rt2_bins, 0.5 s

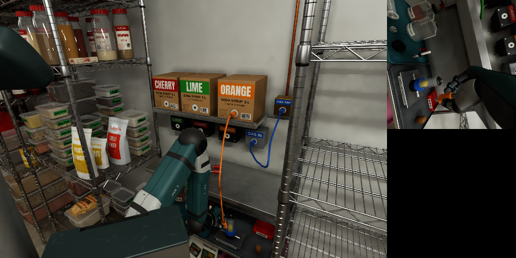R 320 -385 709, -3 -58 -81, 87 -41 26, 13, tips 15 30 124, 24 55 125, 6 60 125. Base. Camera -401 -65 1513, 90 -24 -37, -28 -96 -4

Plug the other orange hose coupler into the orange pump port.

0 88 104 155 58 140 121 254 128 128 128 128 128 128 128 127 128 128 128 128
